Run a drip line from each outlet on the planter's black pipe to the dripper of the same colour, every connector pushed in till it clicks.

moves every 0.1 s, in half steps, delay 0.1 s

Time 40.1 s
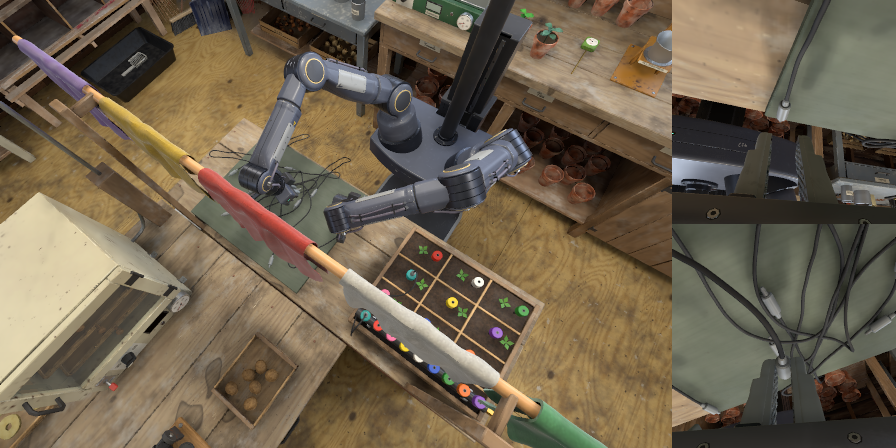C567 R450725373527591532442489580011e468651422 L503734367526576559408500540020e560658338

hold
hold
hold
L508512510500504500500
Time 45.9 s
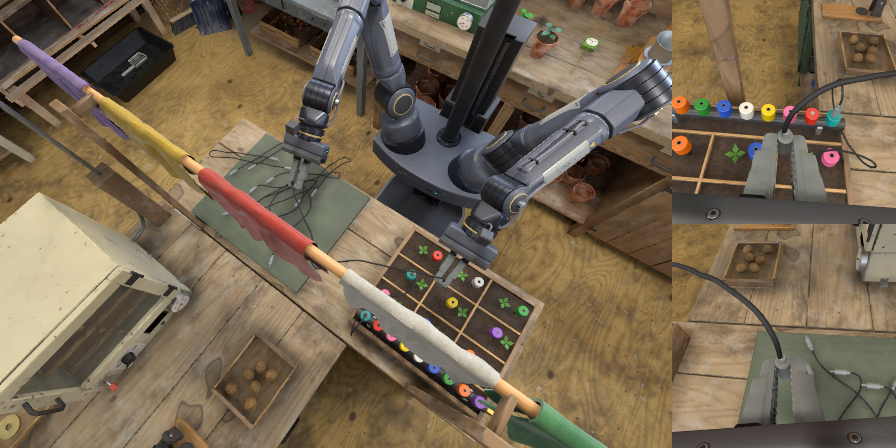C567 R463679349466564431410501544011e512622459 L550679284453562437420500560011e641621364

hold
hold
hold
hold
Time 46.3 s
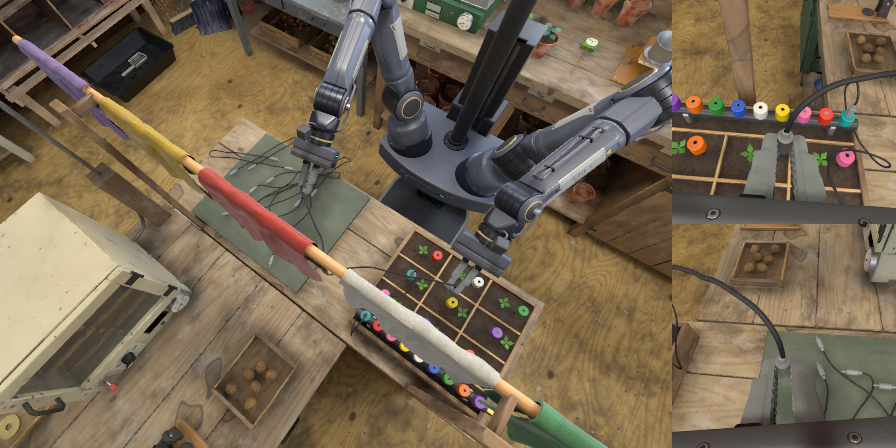C567 R464679348466564431410500545011e513622458 L552679283453562437420500560011e641621363

hold
hold
hold
R511502502 L493504498
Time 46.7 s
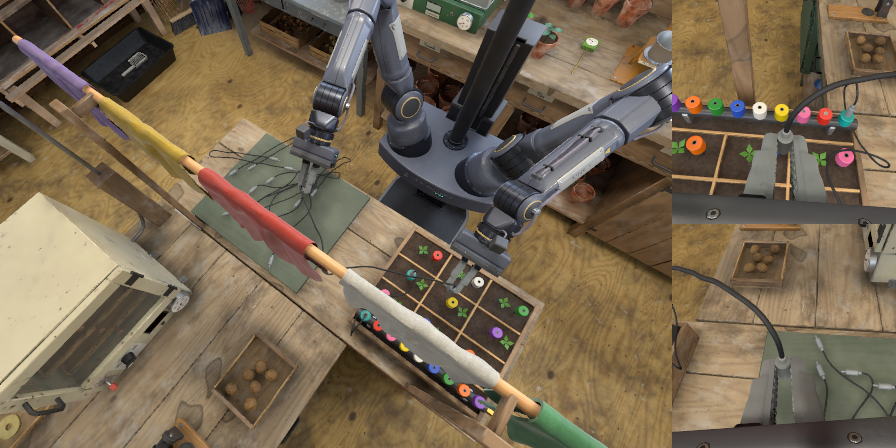C567 R465679347466564431410500544011e513622458 L552679283453562437420500560011e641621363

R525508504 L483510493
R553520505 L457518481500504500500
R576532505 L429524468500508500500
R596538506 L404530457498512501500
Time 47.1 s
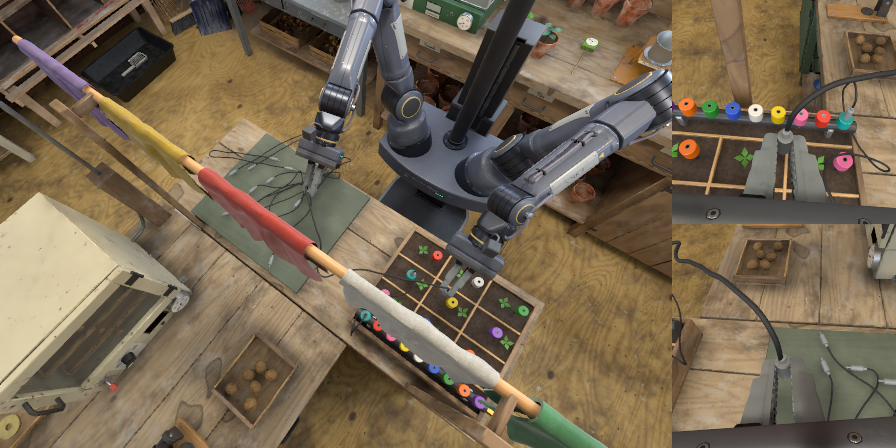C567 R470681348466564431410500544011e515621459 L548681281453562437420500560011e638621359

R600540507 L392534453498514501500
R591536506 L395548454499516503500
R576532505 L404562457499516503500
R552522503 L427574467499512503500
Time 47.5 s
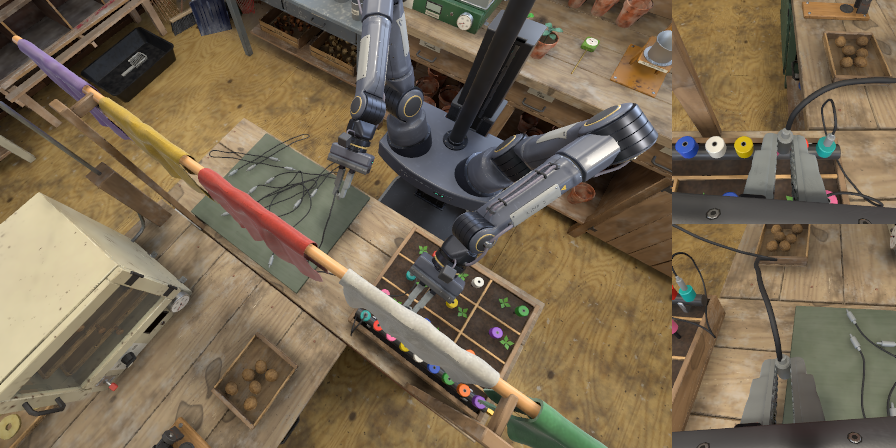C567 R492690349466564431410500544011e517621460 L524692270446562443427500569011e616628340

R529512503 L452576477498508501500
R514502504 L475556490
L490532497
L501510502
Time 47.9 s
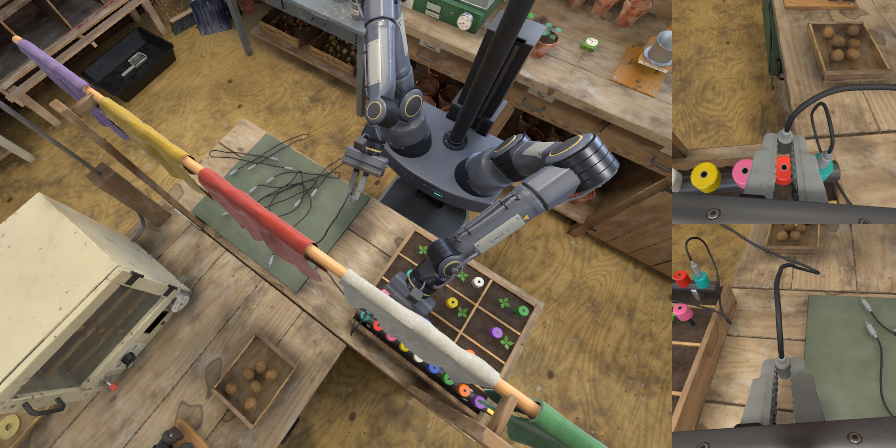C567 R497693349466564431410500544011e516621460 L514705266443562446431500572011e607633335

L503504501
hold
R501500502
hold
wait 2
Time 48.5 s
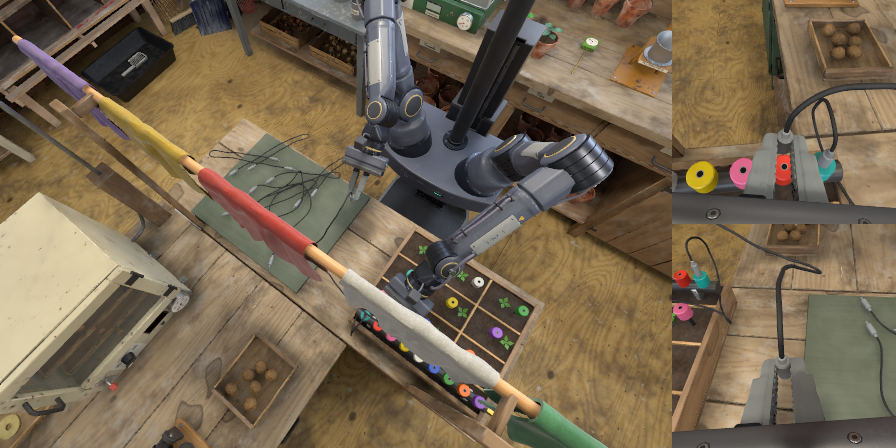C567 R497693349466564431410500544011e516621460 L514707266443561445431500572011e606633335

hold
hold
L499516504504500499500
L498534507507500495500
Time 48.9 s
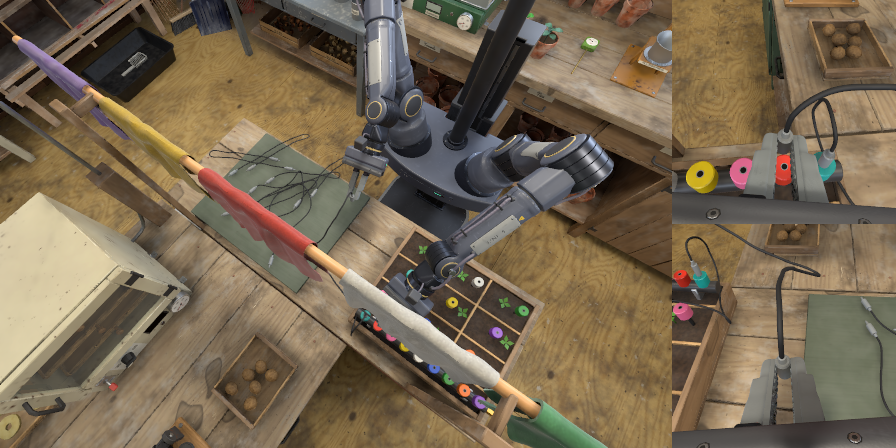C567 R497693349466564431410500544011e516621460 L514707266443562445431500572011e606633334

L498538507
L500530506503500497500
L502526506
L503524501
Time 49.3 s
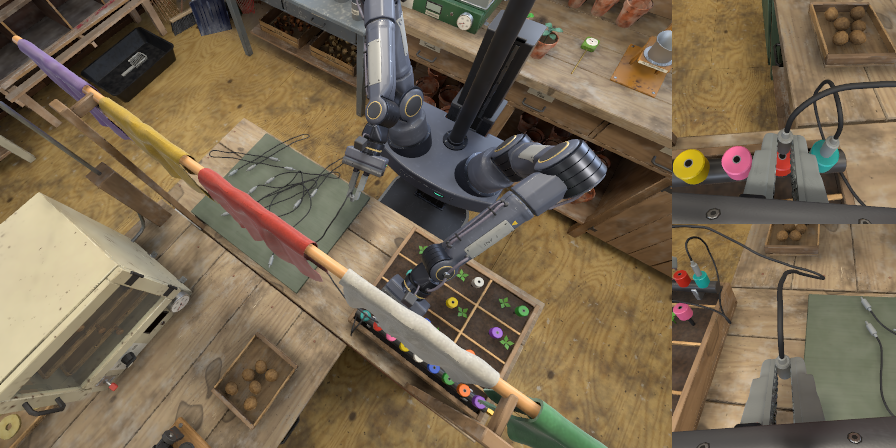C567 R497693349466564431410500544011e516621460 L514714267445565448431499572011e603635333

L501524502
L501526502
L501530502
L501534502
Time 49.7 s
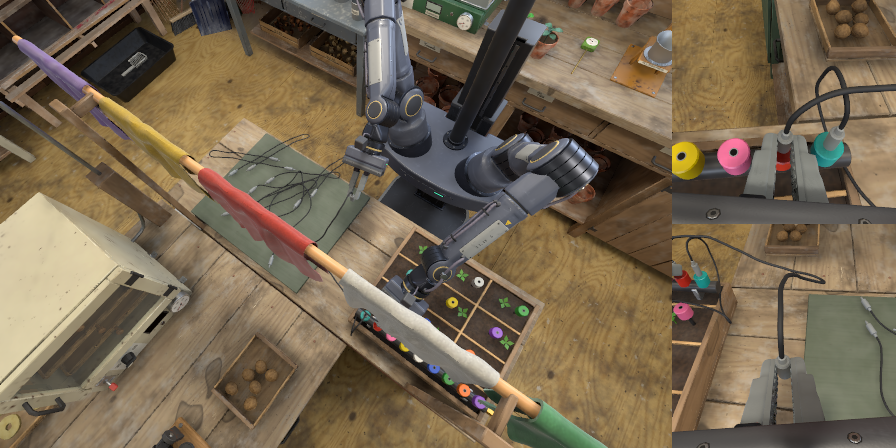C567 R497693349466564431410500544011e516621460 L514717267444564447431499572011e598635335

L501530502
L501526502
L503514501
L503500501
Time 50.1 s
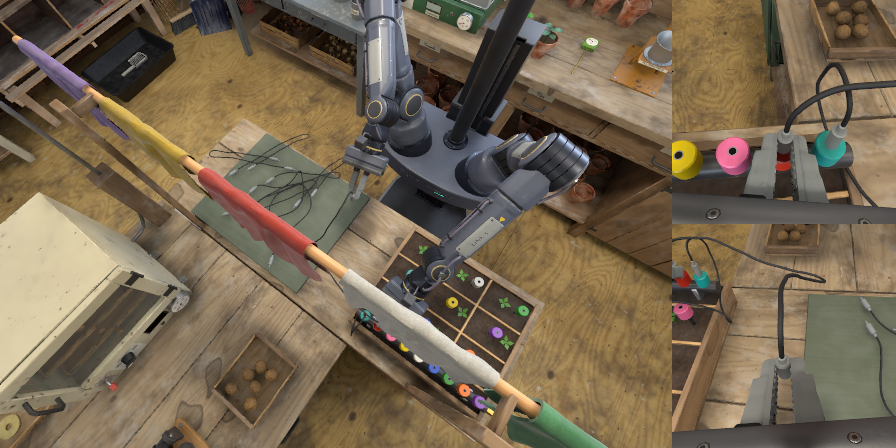C567 R497693349466564431410500544011e516621460 L514718266444563447431500572011e597635336

L503498503
hold
hold
hold
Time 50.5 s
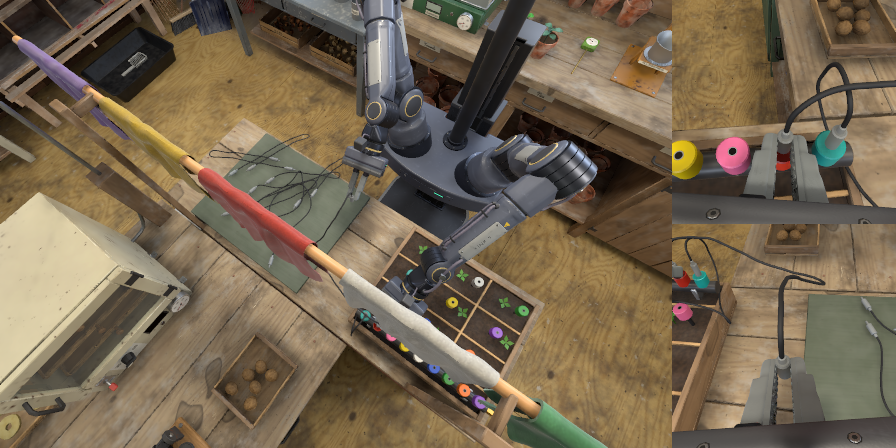C567 R497693349466564431410500545011e516621460 L514718266445565448431499572011e600636334

hold
L501498504500500500510
L501498504500500500509
hold
hold
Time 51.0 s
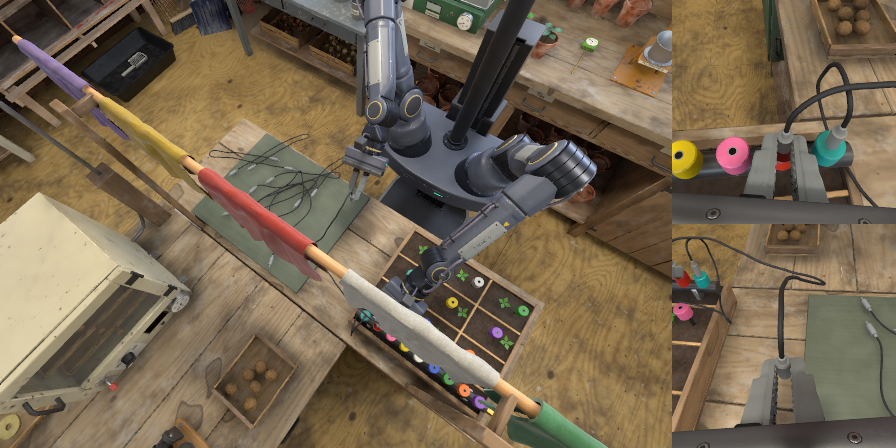C567 R497693349466564431410500544011e516621460 L514718267445565448431500572019e600635334

R503498501 L503496501
R508500497 L506492504
R518502491 L512480511
R544504480500498500500 L525456523498500505500
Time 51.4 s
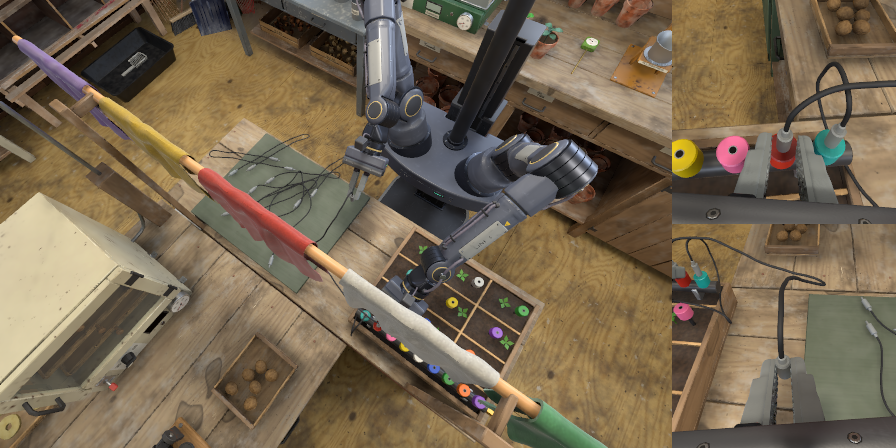C567 R498693349466564431410500544011e516621460 L514718267445565448431500572020e600635334

R571504466 L539430531496500508500
R595500456500496500500 L547404532493500511500
R610496446500492500500 L555388525490496514500
R614494445498490501500 L565390515496490525500
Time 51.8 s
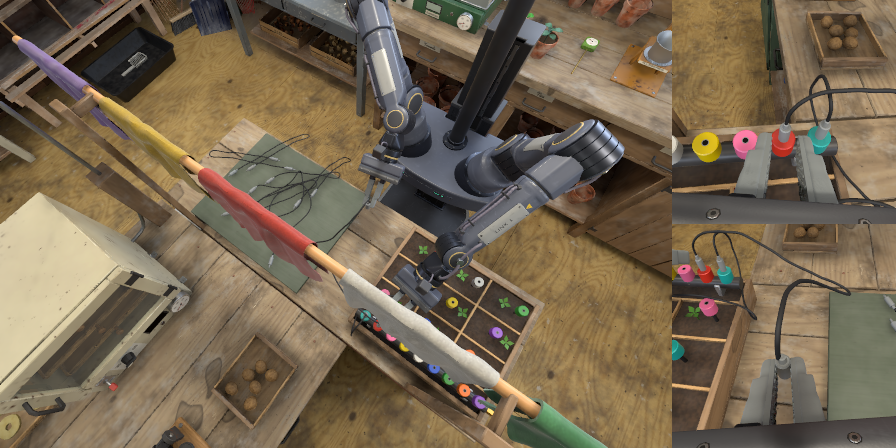C567 R511694342467564431410500543011e507623449 L521704272442561446431498572020e612628341

R615496447498490501500e477522381 L572402506508482535500
R617500446500490500500 L573426497524474549500
R612506445500490500500 L560452496533470558500
R610518444500488500500 L553468494540468564500
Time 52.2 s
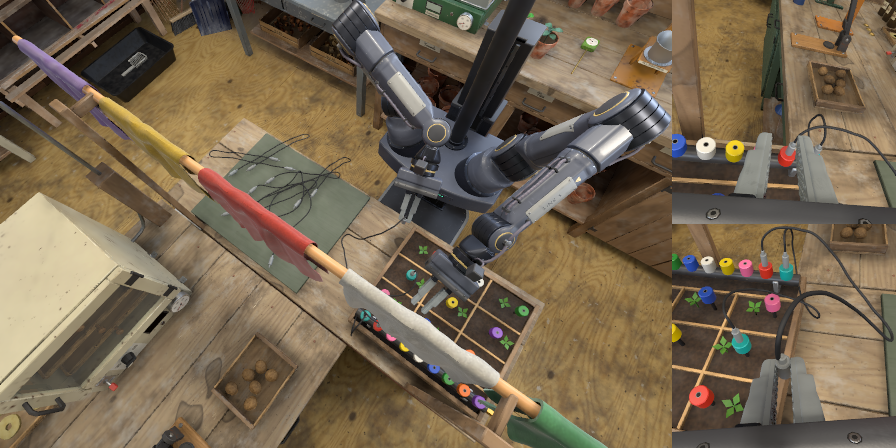C567 R538694328472564429407500536011e503628419 L537683273434547441425470559020e631622354

R604532446500488500500 L552472492540466566500
R580550457497492499500 L556478491539466567500
R556560467497494499500 L559478492537464568500
R530548483 L567478491533462565500
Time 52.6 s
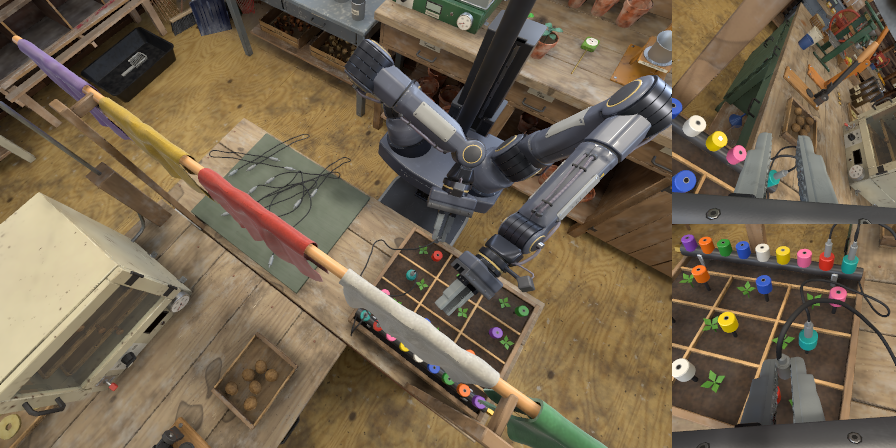C567 R557702317477564427404500530011e511635398 L549678271430532436441424526020e637621360

R513528493500498500500e503518471 L573474491529460564500
R501510502 L578470494520462557500
R497504503 L576468494514466546500
L556472497506478528500
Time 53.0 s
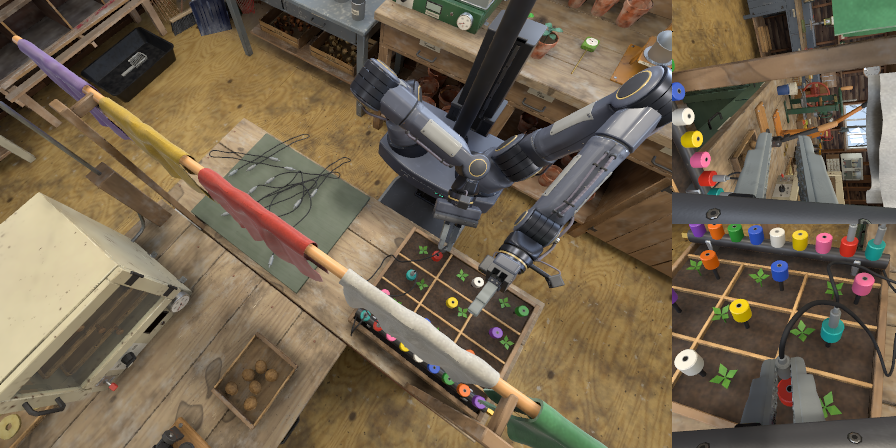C567 R560707315478564427404500528011e511637395 L562673269438518424472404500020e642621364

L532480501500488513500
L511490502
hold
L499496503
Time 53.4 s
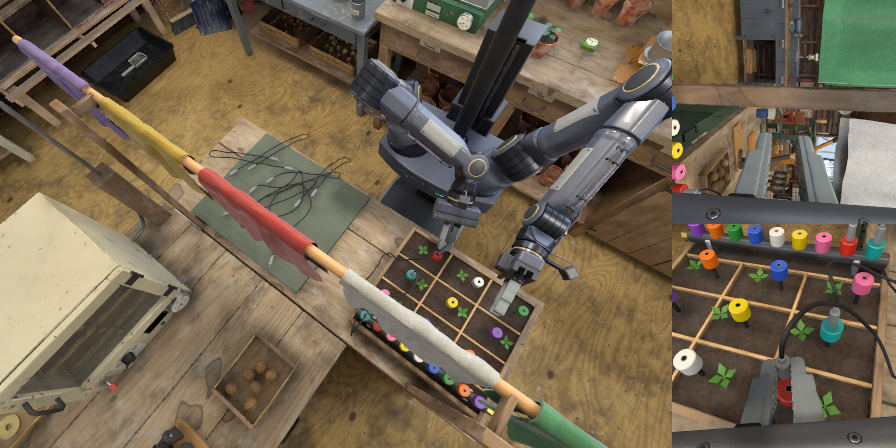C567 R559708315478564427404500528011e511637395 L571669268445512418486401494020e646621368

hold
hold
hold
hold
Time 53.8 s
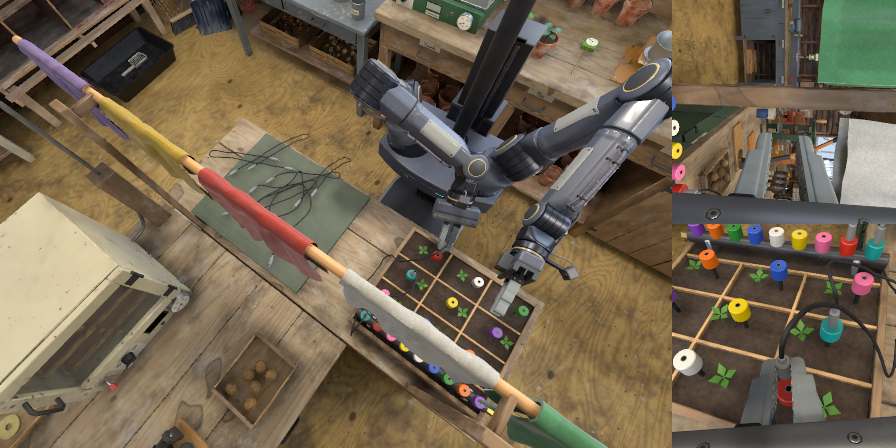C567 R559708315478564427404500528011e511637395 L571669268444512418486401495020e646621368

L498498505
hold
hold
R499498503
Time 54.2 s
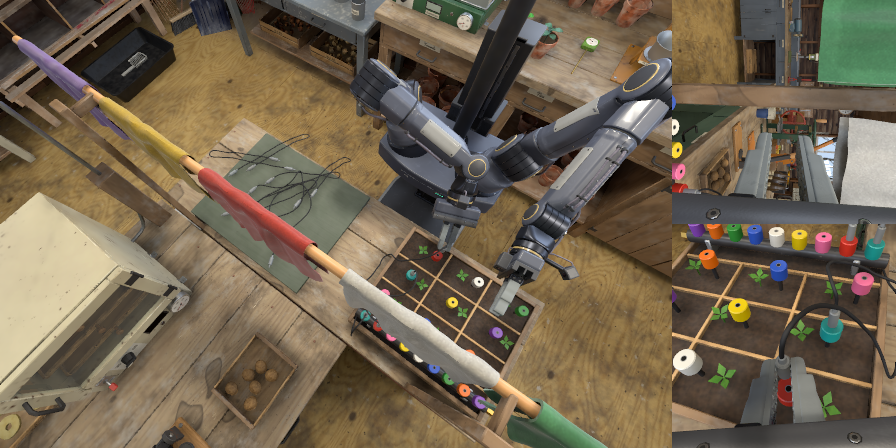C567 R559708315478564427404500528011e511637395 L570669268444512418486401495020e646621368

hold
R499508504
R499526504502500499500
R499536504
R499534503502500499500
